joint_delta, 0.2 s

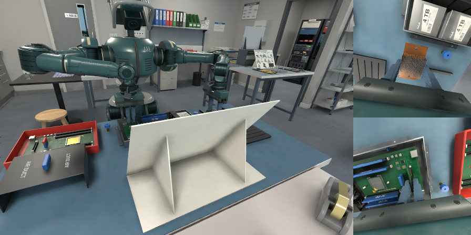R joints 96 34 -98 113 -88 83 78, 398 -99 75, 0 0 -100, 0 -100 0, 9. L joints 92 61 -94 103 -89 87 -48, 455 305 78, 0 -1 -100, -100 0 0, 56. Torso joints 400. Base. Camera 1068 -214 419, -80 40 -44, 43 90 5

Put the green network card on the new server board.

R495500497500493495500497 L501500501501500501501492 B500500500
